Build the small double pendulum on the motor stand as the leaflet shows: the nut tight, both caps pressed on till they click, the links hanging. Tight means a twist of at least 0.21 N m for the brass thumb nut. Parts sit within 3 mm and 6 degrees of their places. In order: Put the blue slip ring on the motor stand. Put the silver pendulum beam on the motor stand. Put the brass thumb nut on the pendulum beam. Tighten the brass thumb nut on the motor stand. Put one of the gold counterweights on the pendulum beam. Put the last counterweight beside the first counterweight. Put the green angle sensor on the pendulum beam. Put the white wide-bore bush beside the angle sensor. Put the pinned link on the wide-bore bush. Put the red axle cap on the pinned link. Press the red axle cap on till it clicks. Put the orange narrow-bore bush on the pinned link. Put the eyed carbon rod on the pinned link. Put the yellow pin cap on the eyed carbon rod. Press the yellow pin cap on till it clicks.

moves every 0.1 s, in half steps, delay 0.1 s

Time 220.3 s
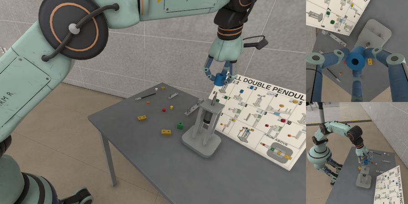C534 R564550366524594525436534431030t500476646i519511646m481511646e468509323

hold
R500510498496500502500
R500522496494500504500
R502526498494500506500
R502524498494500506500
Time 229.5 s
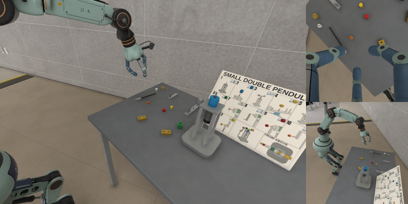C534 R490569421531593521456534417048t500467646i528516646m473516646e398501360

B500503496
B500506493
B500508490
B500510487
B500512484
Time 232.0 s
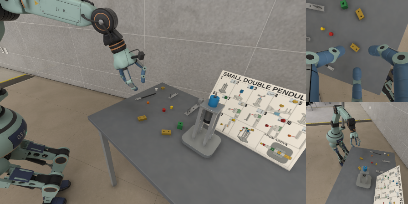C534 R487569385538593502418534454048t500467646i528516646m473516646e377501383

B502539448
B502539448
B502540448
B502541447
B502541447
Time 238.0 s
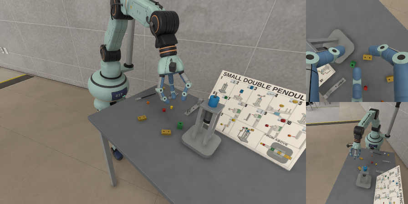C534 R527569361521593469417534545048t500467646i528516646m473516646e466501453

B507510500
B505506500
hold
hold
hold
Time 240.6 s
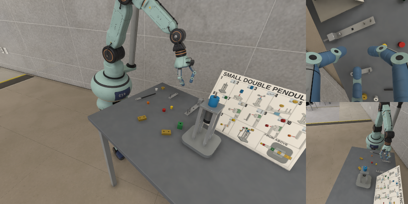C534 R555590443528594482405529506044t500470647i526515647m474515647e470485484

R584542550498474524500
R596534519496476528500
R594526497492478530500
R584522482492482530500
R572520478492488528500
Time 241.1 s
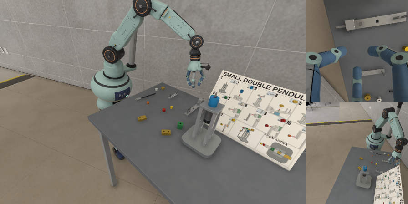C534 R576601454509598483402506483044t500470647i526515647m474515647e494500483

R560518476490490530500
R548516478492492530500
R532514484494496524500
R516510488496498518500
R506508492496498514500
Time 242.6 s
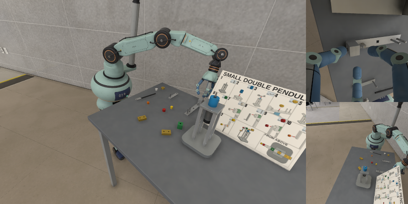C534 R588615446476594475408470475044t500470647i526515647m474515647e520538481

R498546498
R500524500
hold
hold
hold
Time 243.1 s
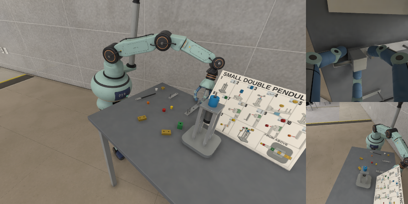C534 R587625445476594475408470475044t500470647i526515647m474515647e521541480

Rt500506500i495497500m505497500
hold
Rt500506500i495497500m505497500
Rt500506500i495497500m505497500
Rt500504500i495497500m505497500
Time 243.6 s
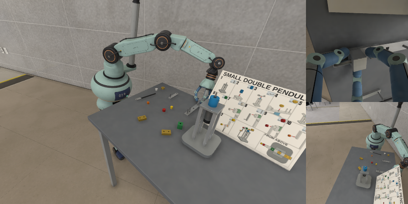C534 R587625445476594476408470475033t500476647i521513647m479513647e521541480

Rt500500499i495497500m505497500
Ri499499499m503498499
Rt500513495i486491493m513492493
Rt500524489i475485483m524486484
Rt500530484i467480475m531482477
R500496500i467479475
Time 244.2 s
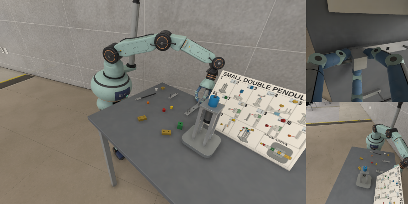C534 R587626445476594476408470475023t500480646i518512647m485509645e521541480

R500476500i470477476m526483480
R500454500500498498500t500526485i472477476
R494442500506488490500
R486442500510476480500
R474446504512468472500i472476476m525483481
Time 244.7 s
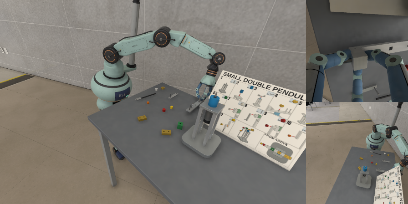C534 R587618445481595477408474471020t500481646i515512646m487509644e518533480

R460450512512466468500
R442450510508468468500
R428446502504470470500i473475476
R416440484500472474500
R412436461496476482500
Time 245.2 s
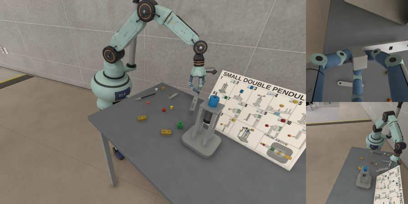C534 R575604447515598484418503443020t500481646i515512646m488509644e493501480

R412432443492478490500
R416434434490480498500i473475476m524484482
R420434426488482504500
R424434424488484506500
R428432422490484508500
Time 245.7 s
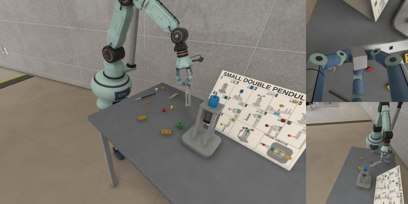C534 R553586431527595482432505427020t500481646i516512646m488509644e469486482

R430430420490482510500i473474476m523484483
R434432418488480512500
R437430416488478512500
R441432414488476512500
R443434412486474512500i473473475m522484484
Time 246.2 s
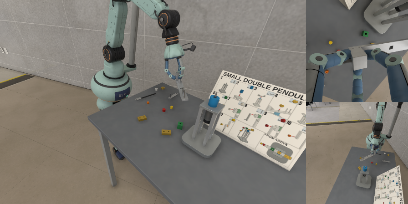C534 R534567409524594477447493416020t500481646i516511646m488508644e460483482

R445434410486472514500
R447436412488472514500
R454450422488474512500m521485485
R462460436490478510500
R472470452492484508500
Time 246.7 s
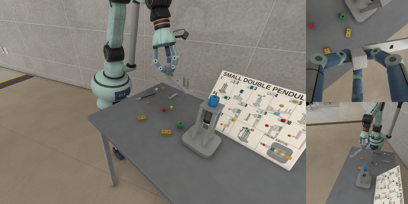C534 R519551386520594473472479406020t500480646i516510646m488508644e459485476

R480478466494490506500m520485485
R490490482496494502500
hold
R500498500498500500500i473473475m519485486
hold
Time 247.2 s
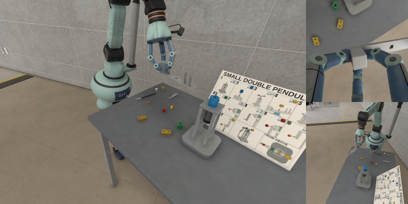C534 R515546378519594471482475405020t500480646i516510646m488508644e460486472

hold
B499498500
Rm518485487 B496494500
B494490500
B491486500
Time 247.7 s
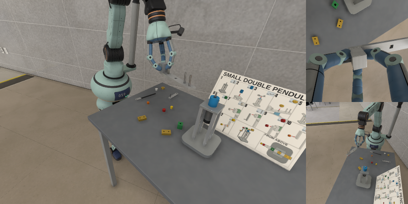C534 R514546377519594471481474405020t500480646i516510646m488508644e459486472

B489483500
Rt501528484i473473474m517485487 B486480500
B485477500
B483473500
Rt501528484i473472474m516486488 B481470500
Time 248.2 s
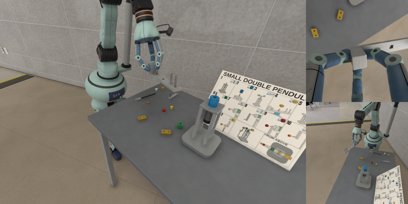C534 R502546375519594471481474405020t500480646i516510646m488508644e447486469

B479468500
B477465500
B477464500
B477464500
R502500500t501528484m515486489 B476462500
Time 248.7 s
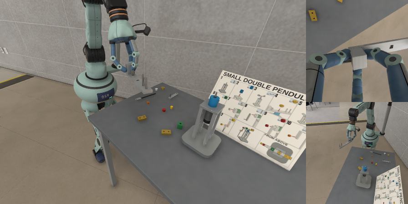C534 R481546370519594471481474405020t500480646i516510646m488508644e427486464

B475462500
B475462500
B476463500
Rt501528484i474471474m514486490 B476463500
B477464500
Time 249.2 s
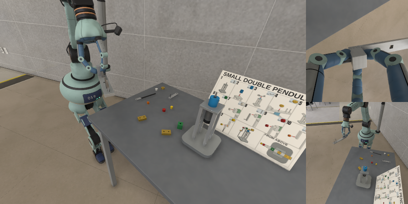C534 R457546365519594471481474405020t500480646i516510646m488508644e402486459

B478465500
B479468500
B480469500
B482472500
B484476500
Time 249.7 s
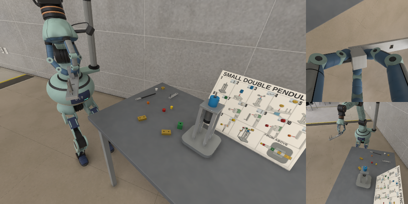C534 R436546360519594471481474405020t500480646i516510646m488508645e381486454

B486479500
Rt501528484i473472474m513486491 B489482500
Rt501528484 B491486500
Rt501528484 B493489500
Rt501528483 B496493500
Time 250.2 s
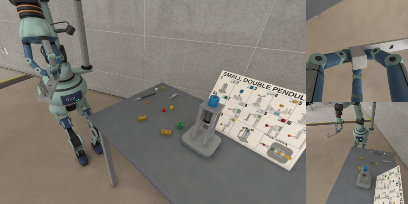C534 R423546357519594471481474405020t500480646i516510646m487508645e368486451

Rt501528483
Rt501529483i473472473m513486490 B500499501
Rt501529483 B500498504
Rt501529483 B499495507
Rt501529484i473472474m512486491 B499492510
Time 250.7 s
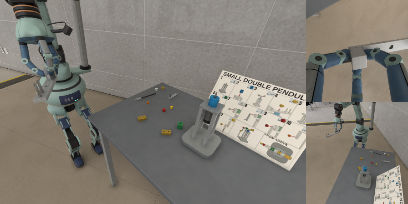C534 R422546357519594471482474405020t500480646i516510646m487507645e366486451

Rt501529484 B500490512
Rt501529484 B501489515
Rt501529483 B500487518
Rt501529483 B500484521
Rt501529483 B500482524
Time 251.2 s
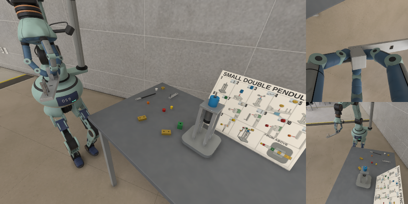C534 R424546357520594472487474404020t500479646i516510646m487507645e364486448

Rt501529483 B501481527
Rt501529483 B501479528
Rt502529483 B501477530
Rt502529483 B500475534
Rt502529483 B501474536
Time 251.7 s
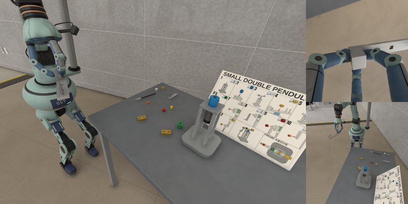C534 R429546357523594474497474403020t500479646i516510646m487507645e359486441

Rt502529483 B501472538
Rt502529483m512487491 B501471540
Rt502529483 B501469542
Rt502529483 B501468543
Rt502529483 B501466546
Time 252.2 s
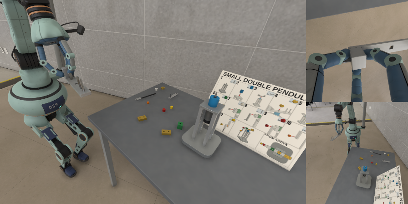C534 R435546358527594478511474404020t500479646i516510646m487507645e355486432

Rt502529483 B502466547
Rt502530483 B502465548
Rt502530483m511487492 B502463550
Rt502530482 B502463550
Rt502530482 B502462551
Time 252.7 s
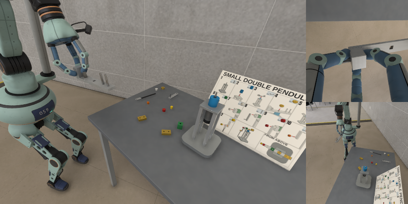C534 R444546361530594483528474408020t500479646i516510646m487507645e351486419

Rt502530482 B501462552
Rt502530482 B502461553
Rt502530482 B502460555
Rt502530482 B502459555
Rt502530483 B502460555
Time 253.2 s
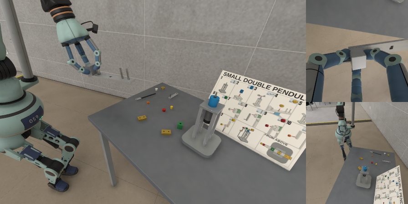C534 R452546366533594489546474415020t500479646i516510646m487506645e350486404

Rt502530483 B502460554
Rt502530483 B502459555
Rt502530483 B502460555
Rt502530483 B502460554
Rt502530482 B502460554
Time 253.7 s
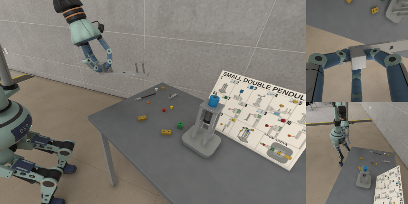C534 R460546372535594496563474426020t500479646i516510646m486506645e352486389

Rt502530482 B502461554
Rt502530482i474473475 B502462552
Rt502530482 B502462551
Rt502530482 B502463550
Rt502530482i474472474 B501464549
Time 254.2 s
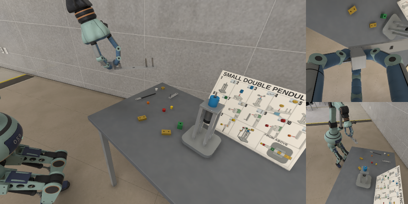C534 R465546381535594503576474440020t500479646i516510646m486506645e357486375

Rt502530482 B501466547
Rt502530482m511488492 B501466546
Rt502530482i474473475 B502467544
Rt502530482 B502469542
Rt502530482 B501471541
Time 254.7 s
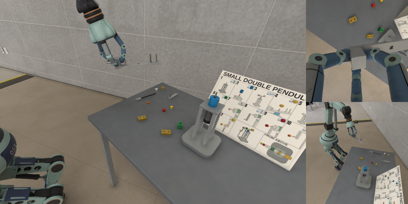C534 R469546388533594509585474455020t500479646i516510646m486506645e363486363

Rt502530482 B501472539
Rt502530482 B501473536
Rt502530482 B501474534
Rt502530482 B500477532
Rt502530482 B500479529
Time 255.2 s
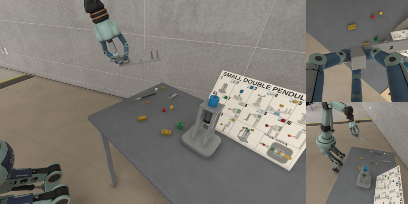C534 R471546395532594514591474468020t500479646i516510646m486506645e370486355

Rt502530482 B500481526
Rt502530482 B501483524
Rt502530482 B501484521
Rt502530482 B500486519
Rt502530482m511488493 B500488516
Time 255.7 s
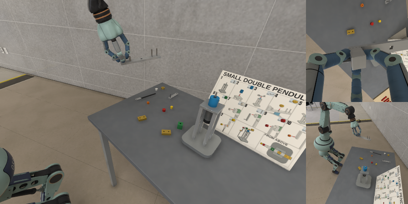C534 R472546400530594517594474477020t500479646i516510646m486506645e375486350

Rt502530482 B500491513
Rt502530482 B500493510
Rt502530482 B500495507
Rt502530482 B500496504
Rt502530482
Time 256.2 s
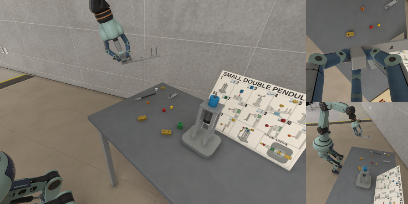C534 R472546402529594519595474481020t500479646i516510646m486506646e377486348

Rt502530482 B501497500
Rt502530482 B503494500
Rt502530482 B504490500
Rt502530482 B506485500
Rt502530482 B508480500
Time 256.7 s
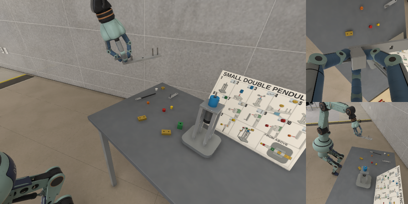C534 R474546402529594519595474481020t500479646i516510646m486506646e380486347

Rt502530482m511489492 B509477501
Rt502530482 B511474501
Rt502530482 B512471500
Rt502530482 B513468500
Rt502530482 B513466500
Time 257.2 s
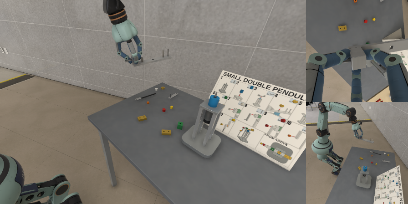C534 R487546396529594519595474482020t500479646i516510646m486506645e393486341

Rt502530482 B514464500
Rt502530482 B515463500
Rt502530482 B516462500
Rt502530482 B515463500
Rt502530482 B515463500
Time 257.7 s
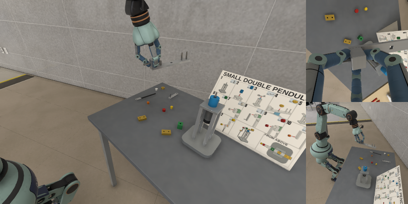C534 R507546388529594519595474482020t500479646i516510646m486506645e412486333

Rt502530482 B515463500
Rt502530482 B514465500
Rt502530482 B513467500
Rt502530482 B513468500
Rt502530482 B512471501
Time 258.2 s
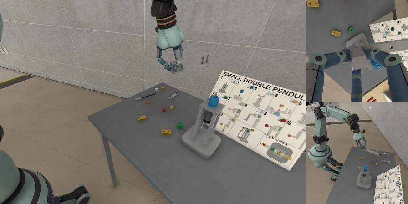C534 R526546380529594519595474482020t500479646i516510646m486506645e432486325

Rt502530482 B511474501
Rt502530482 B509477500
Rt502530482 B507481500
Rt502530482 B506485500
Rt502530482 B505490500
